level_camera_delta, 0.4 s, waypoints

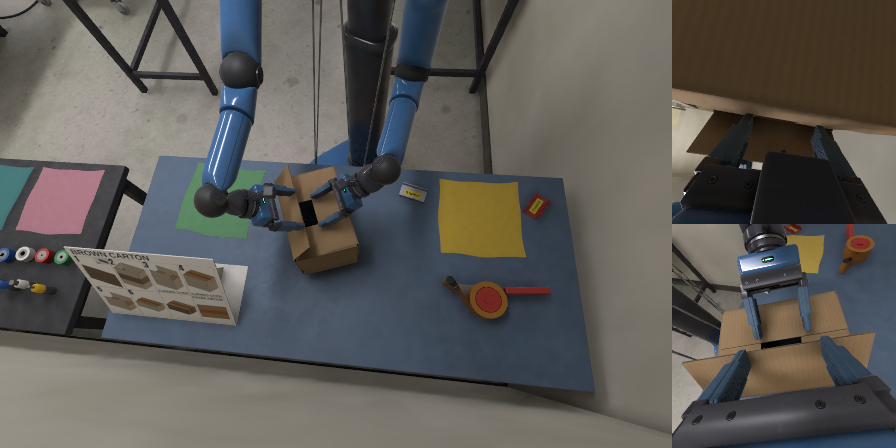R -161 799 337, 67 72 19, 28 0 -96, 94. L -98 856 358, -80 55 -24, 28 0 -96, 81. Base. Camera 1067, -6 94 34, 100 6 0

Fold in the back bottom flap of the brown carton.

R509510502500500501501 L500506500501500499500 B500500500
